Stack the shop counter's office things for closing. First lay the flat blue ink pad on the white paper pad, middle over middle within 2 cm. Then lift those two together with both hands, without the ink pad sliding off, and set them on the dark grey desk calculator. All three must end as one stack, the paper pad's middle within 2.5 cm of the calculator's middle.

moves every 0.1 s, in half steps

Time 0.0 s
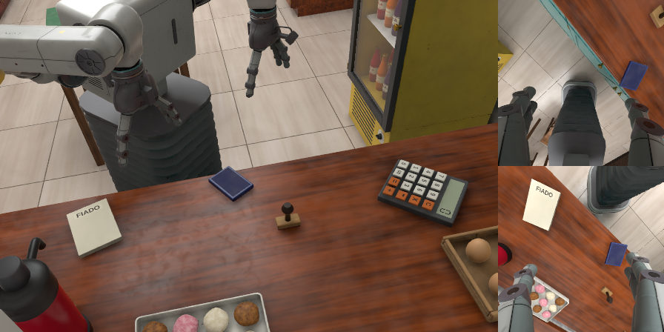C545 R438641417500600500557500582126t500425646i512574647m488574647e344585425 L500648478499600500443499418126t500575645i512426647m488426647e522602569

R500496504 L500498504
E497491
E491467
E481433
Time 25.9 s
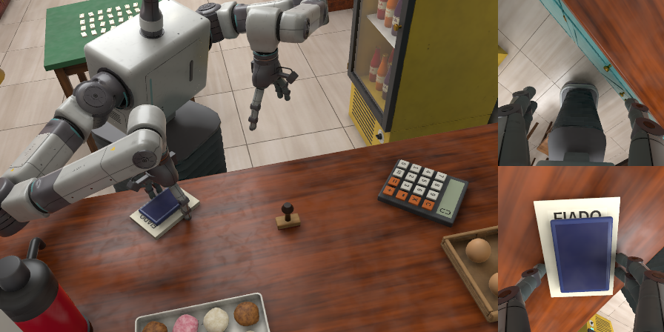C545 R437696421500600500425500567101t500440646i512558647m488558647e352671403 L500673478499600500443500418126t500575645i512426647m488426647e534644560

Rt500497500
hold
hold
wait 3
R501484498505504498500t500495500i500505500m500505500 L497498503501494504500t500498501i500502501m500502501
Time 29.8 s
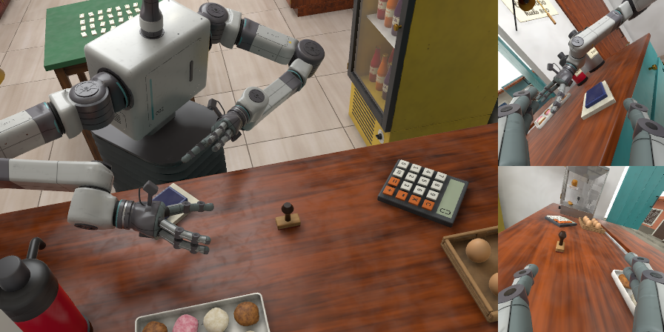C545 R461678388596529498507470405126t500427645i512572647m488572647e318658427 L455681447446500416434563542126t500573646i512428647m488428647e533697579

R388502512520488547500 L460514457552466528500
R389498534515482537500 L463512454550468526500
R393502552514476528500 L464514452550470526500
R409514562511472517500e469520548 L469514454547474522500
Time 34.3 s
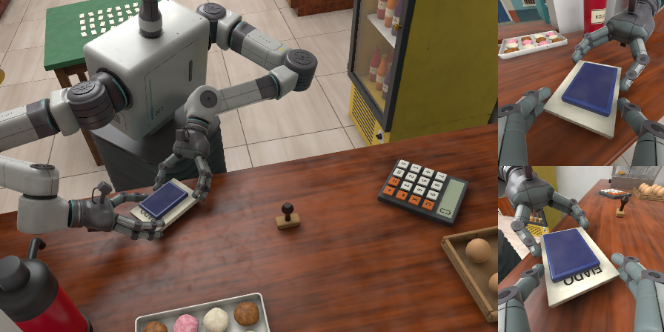C545 R428690409580548536545491411102t500438645i512553647m488561646e304663447 L444690427473548417407508535101t500562645i512447647m488439646e524685542

R536458506500500500500 L538458507i500497500m500506501e518472517
R552456507t500509501i500499500m500491501 L554456510500498500500t500495501i500499500m500507501e523470527
R565458507500500500500t500514501i500495500m500488501 L566458510500496500500t500491501i500502500m500509501e526470534
R578462508500498500500t500520501i500490500m500483501 L579462510t500487501i500505500m500512501e528472541
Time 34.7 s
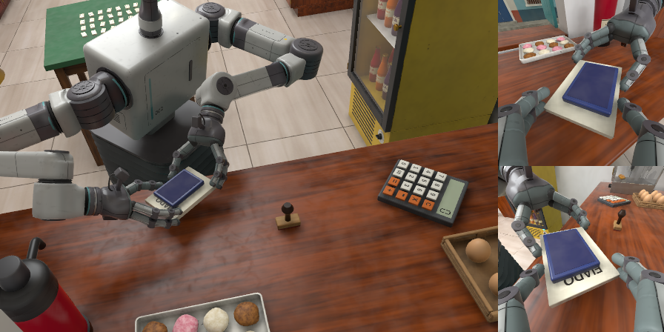C545 R441682410579548537546492412101t500439645i512552647m488561646e310662437 L457682428474548416406508534101t500562645i512447647m488440646e529678548

R586464508t500521501i500490500m500481502 L587464511500496500500t500483501i500508500m500515501e530472548
R592470508500500500500 L594470511500496500500e527474550
R595472507498500499500t500515501i500500501m500484502 L595474511500496500500t500487501i500502500m500513501e525476551
R597476508498500499500t500510501i500505500m500486502 L597478512500496500500t500491501i500497500m500511501e521478549
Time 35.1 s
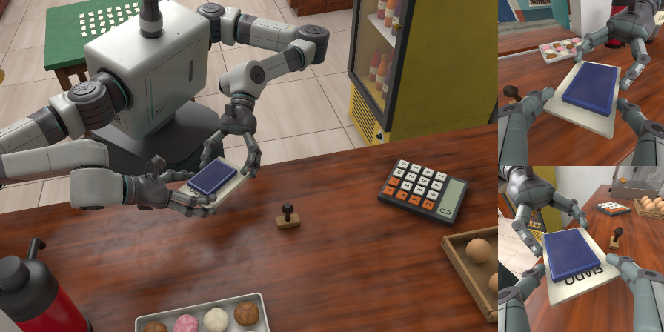C545 R459677411578549538548492413096t500440645i512545648m488562646e323660421 L474677429475548416406507532097t500560645i512453647m488439646e535673559

R597480508501500498500t500508501i500507500m500488502 L600480511500494500500t500493501i500495500m500510501e516480546
R597482506501500498500t500506501i500506499m500490501 L598482510t500495501i500495500m500508501
R597484506498500499500t500505500i500505499m500491501 L599484508499496497500t500495501i500496500m500507501
R599488506498500499500i500504499 L601488509501494498500t500496501i500496500
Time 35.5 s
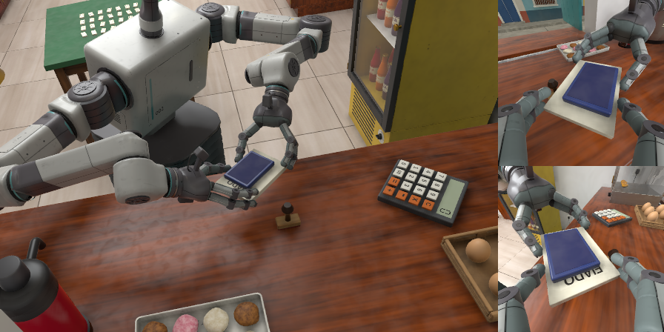C545 R481673412578549540550492414101t500439645i512552647m488562646e342660407 L496673431477548415405508531101t500562645i512448647m488439646e538669569

R600490504500500500500t500504500i500503499m500492501 L599492508500494500500m500506501
R600492504500498500500t500505501i500502500 L599492508t500493501i500499500m500506501e505490523
R598494504t500507501i500499500m500491501e601500471 L597494508500496500500t500489501i500503500m500508501e504490518
R600494505t500509502m500489502e603496478 L599494506t500485501i500506500m500512501e502496511
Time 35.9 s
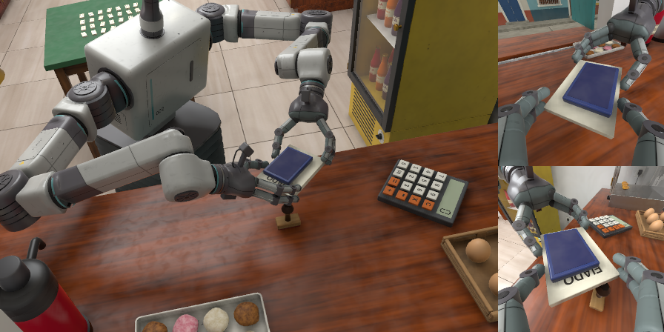C545 R506672413577549542552492415102t500439645i512554647m488561646e364661399 L521673432479548415404507528101t500562645i512447647m488440646e540667575

R600496505498500499500t500512502i500496501m500487502e604500485 L599498506500494500500t500482501i500508500m500514501e501502504
R599498502498498499500i500496501e606502492 L599500506t500484501e500502500
R597502501t500512501i500496501m500485502e604502499 L597502506501494498500t500487501i500501500m500513501
R599504502501500498500t500512501i500497500m500484502e610502506 L600502505t500491501i500497500m500511501
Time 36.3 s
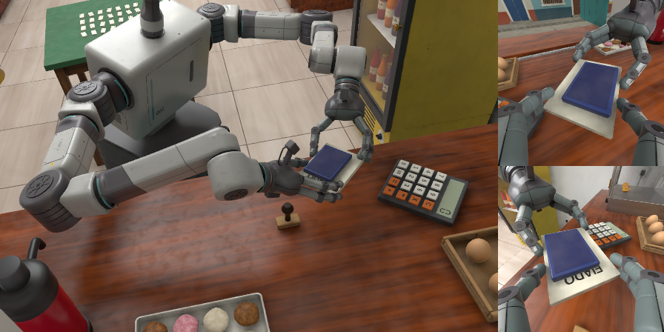C545 R529673413576549544554492416099t500440645i512550648m488562646e386661397 L543673432481548415404508526097t500560645i512453647m488439646e540667576

R599506502m500485502e607502513 L600504505t500493501i500495500m500509501
R597508499498500499500t500511501m500486502e607502522 L596510503500494500500t500494501i500495500m500508501
R596508499t500509501i500501500m500487502e609502529 L594510503t500495501i500495500m500507501
R595514501t500507501i500503500m500489502e610506536 L594514503t500496501m500506501
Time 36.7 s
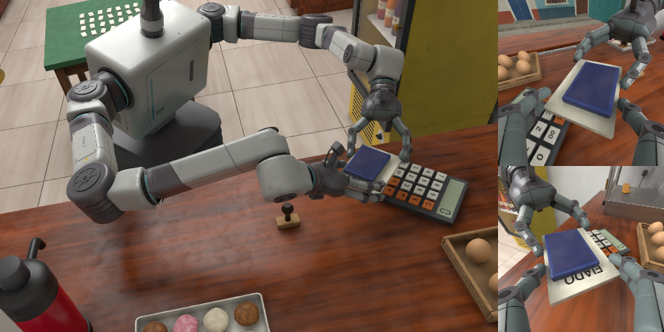C545 R550675413575549545555491417098t500440645i512549647m488562646e409661401 L564676432481548414403507525101t500562645i512447647m488439646e539668571

R593516500500502500500t500505501i500505500m500490502e609506546 L592518502501496498500
R585518497m500491501e605504553 L584518501499494497500t500493501i500500499m500507501
R575518498t500505500e599502557 L571516501t500489501i500503500m500510501
R561518500500500500500t500509501i500499500m500488502e589502562 L561518502500496500500t500486501i500506500m500512501
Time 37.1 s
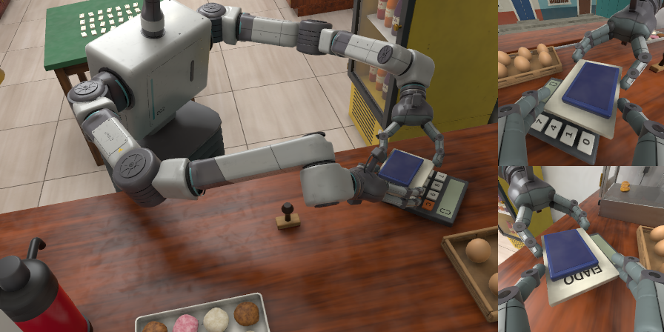C545 R569680413575549546556492417101t500439645i512553648m488561646e430662411 L583681432483548414403508524101t500561645i512448647m488439646e537668562

R551518498t500512501i500496500m500486502e583498566 L551518500
R540518499t500513501m500485501e571496564 L540518501t500488501i500502500
R527514501t500513501i500496500e558494560 L529514501t500491501i500499500m500510501
R516510501t500512501i500498500m500486501e547492554 L518510502t500494501i500497500m500509501
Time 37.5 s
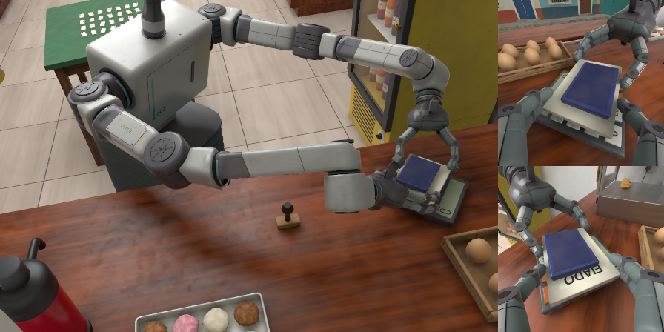C545 R578685412574549546556492418098t500440645i512549647m488562646e444661423 L592686432483548414403507524099t500561645i512451647m488439646e533665552

R508506503t500510501i500501500m500487502e537492546 L509504503t500495501i500496500m500508501
R499502502498504499500t500508501i500503500m500489502e524496527 L501502503t500496501i500496500m500507501
Rt500506501i500504500m500490502e512498515 Li500496500
Rt500505500i500504499m500491501 Lm500506501
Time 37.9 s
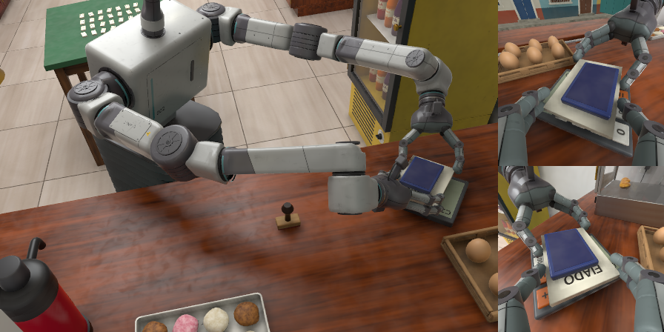C545 R580686412575549545556491418100t500439645i512552648m488562646e447660427 L593686431483548414403507523102t500562645i512446647m488439646e530663547

Ri500503499 Lt500493501i500501500m500509501
Rt500507501i500501500m500490501 Lt500489501i500504500m500511501
L494496506t500485501i500507500m500514501
R492498506 L494496506t500484501i500506500
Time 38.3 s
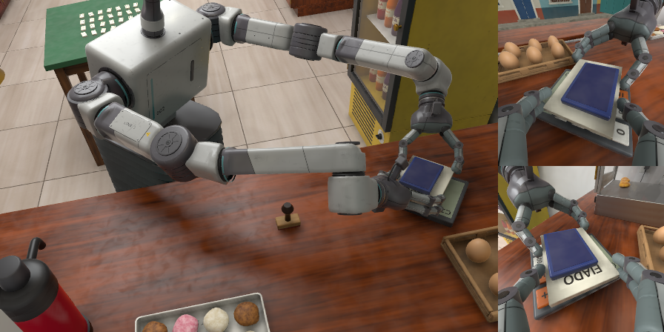C545 R580686412575549545556491417101t500439645i512553647m488561646e447660427 L593687432483548414403508523099t500561645i512450647m488439646e530663547

R494502506t500509501i500498500m500489501 L495498509t500487501i500503500m500513501
R494506506t500511501i500497500m500487501 L495502509t500490501i500499500m500511501
R493508508t500512501i500496500 L497504509t500493501i500496500m500510501
R494508506i500498500 L496504507t500494501i500495500m500508501
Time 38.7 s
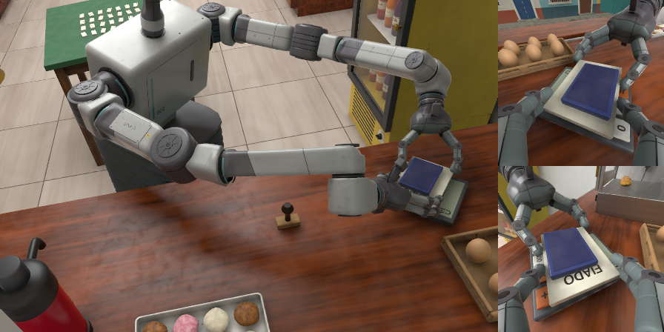C545 R580688413575549545556492417099t500440645i512550647m488562646e447662427 L593688432483548414403508523100t500561645i512450647m488439646e531664548

R494504504t500510501m500488502 L494502506t500495501i500495500m500507501
Rt500507501i500502500m500489502 L494500506t500495501m500506501
R492498504t500506501i500503500m500490502 Lt500496501i500497499
R492498504t500503501i500501500m500495501 Lt500498501i500499500m500503501
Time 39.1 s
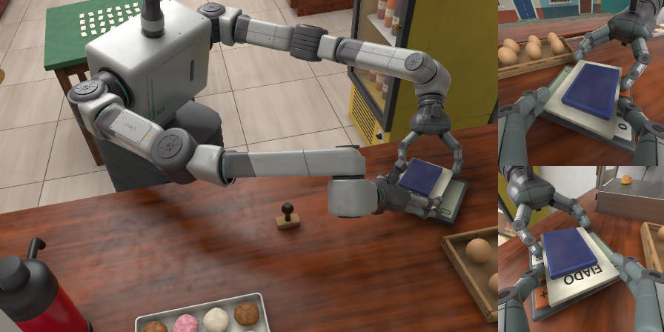C545 R580689413575549545556491417100t500439645i512552647m488561646e447662427 L593689432483548414403508523103t500562645i512446647m488439646e531665549

Rt500501500i500499500m500500499 Lt500499500i500501500m500499500
Rt500499500i500499500m500501500 Lt500500499
Rt500499500i500501500m500502500 Lt500501500i500500501m500498500
Rt500498500i500502500m500502500 Lt500502500i500498500m500498500
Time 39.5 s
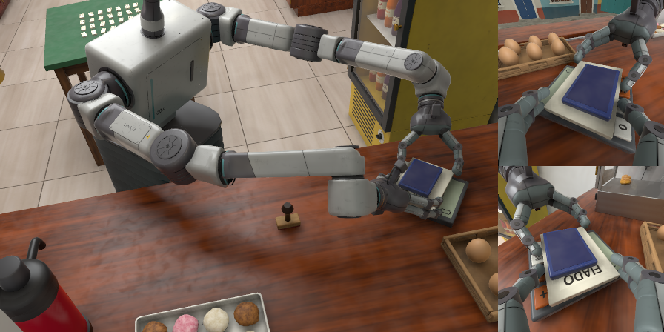C545 R580689413575549545555491417103t500437645i512552647m488564646e447662426 L594689432484548414403508523105t500564644i512446648m488437646e531665549

R492496504500500500500t500498500i500503500m500503500 Lt500503500i500497500m500497500
Rt500493500i500513500m500507500 Lt500506500i500490499m500494500
R494496506t500496501i500513500m500504501 Lt500504501i500490500m500497501
Rm500500501 Lt500502501i500492500m500500501
